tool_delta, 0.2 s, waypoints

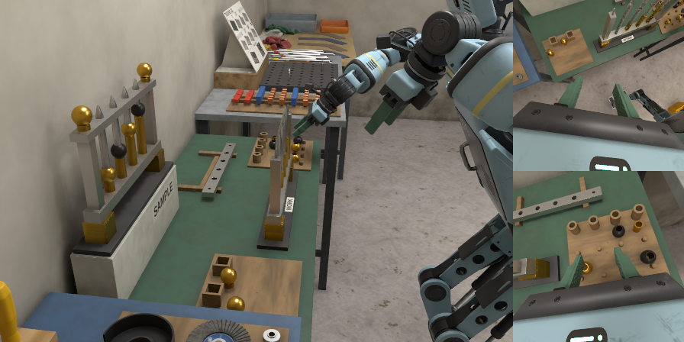R 146 616 1600, -68 72 10, 14 -1 99, 55. L 240 322 880, -37 86 34, 68 0 73, 56. Base. Camera 718, 0 44 90, 100 0 0

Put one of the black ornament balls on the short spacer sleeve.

R514537529500500500497 L500500500500500500500 B500500500
